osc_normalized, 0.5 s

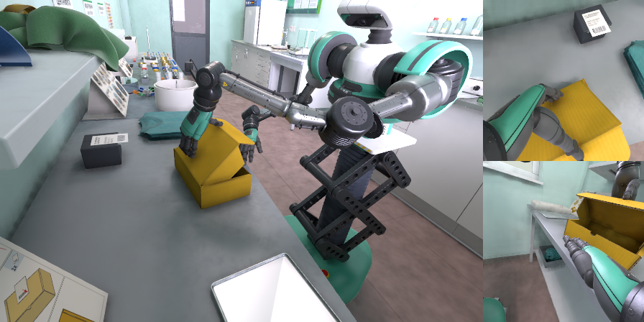R 388 -68 779, -16 48 -86, 65 71 27, 29, tips 56 104 75, 27 143 97, 5 153 102, -18 146 97, -40 123 85. L 609 -11 926, -44 -45 -78, -83 -12 54, 96, tips 17 22 119, 21 -104 125, 4 -106 126, -12 -107 121, -28 -104 102. Base. Camera 733 662 1244, -31 -81 -50, -95 32 7

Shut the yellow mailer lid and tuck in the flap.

[0.000, 0.000, 0.000, 0.000, 0.000, 0.000, 0.39, 0.000, 0.000, 0.000, 0.000, 0.000, 0.000, 0.000, 0.000, 0.000, 0.000, 0.000, 0.000, 0.000, 0.000, 0.000, 0.022, 0.005, -0.008, 0.006, -0.009, -0.001, -0.99, -0.015, -0.065, 0.017, 0.000, 0.000, 0.000, 0.000, 0.000, 0.000, 0.000, 0.000, 0.000, 0.000, 0.000, 0.000, 0.000, 0.000, 0.000]
